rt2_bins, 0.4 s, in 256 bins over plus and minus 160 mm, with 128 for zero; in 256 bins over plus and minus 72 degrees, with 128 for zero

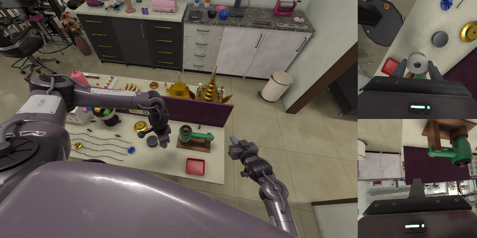R 509 -96 236, 74 45 -50, -51 86 0, 0. L 388 227 187, -1 0 -100, 72 70 0, 56. Base. Camera 120 28 883, 51 21 -83, 38 -93 0

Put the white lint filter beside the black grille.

0 128 128 128 128 128 128 255 115 137 60 128 128 128 130 128 128 128
